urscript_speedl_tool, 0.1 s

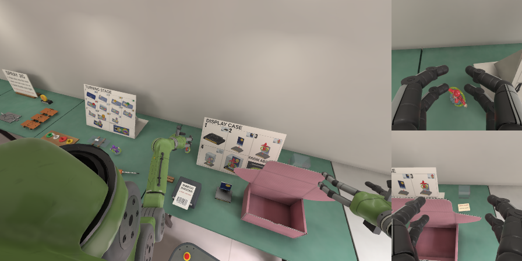R 473 481 203, 22 57 79, 96 0 -27, 105, tips 18 -61 147, 18 60 147, -18 60 147, -18 -60 147. L -57 726 597, 39 60 70, 88 -4 -47, 27, tips 19 22 146, 18 -22 146, -18 -22 146, -18 22 146. Base. Head 27 48. Camera 847, 0 74 67, 100 0 0

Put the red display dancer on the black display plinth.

speedl(in_tool([0.000, 0.000, 0.000, 0.00, 0.00, 0.00]), a=5) # right
rq_move(43) # right
set_thumb([0.000, 0.000, 0.000]) # right
set_index([0.000, 0.000, 0.000]) # right
set_middle([0.000, 0.000, 0.000]) # right
set_ring([0.000, 0.000, 0.000]) # right
speedl(in_tool([-0.055, -0.001, 0.032, 0.00, 0.00, 0.00]), a=5) # left
rq_move(200) # left
set_thumb([0.000, 0.000, 0.000]) # left
set_index([0.000, 0.000, 0.000]) # left
set_middle([0.000, 0.000, 0.000]) # left
set_ring([0.000, 0.000, 0.000]) # left
set_base([0.000, 0.000, 0.00])
set_head([0.00, 0.00])
